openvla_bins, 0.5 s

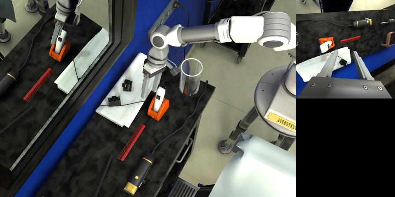R 4 -25 1255, -17 72 67, -69 40 -61, 50. Camera 1321, -5 -47 -88

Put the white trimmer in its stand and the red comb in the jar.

117 150 141 116 180 176 159
